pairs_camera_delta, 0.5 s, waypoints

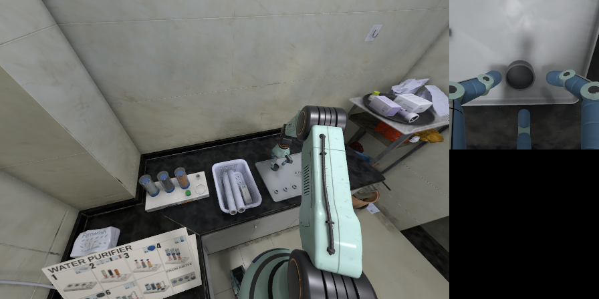R 327 81 948, -1 68 73, -97 -20 17, 66, tips 0 -41 147, 35 20 147, -36 21 147. Base. Head -16 48. Camera 827, 0 -67 -74

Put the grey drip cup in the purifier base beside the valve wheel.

position x=+7 y=+12 z=+17 rotation rx=+0.2 ry=+0.0 rz=-0.6 grip=+1 thumb thumb_x=+0 thumb_y=+0 thumb_z=+0 index index_x=+0 index_y=+0 index_z=+0 middle middle_x=+0 middle_y=+0 middle_z=+0 | base forward=+0 left=+0 turn_left=+0.0
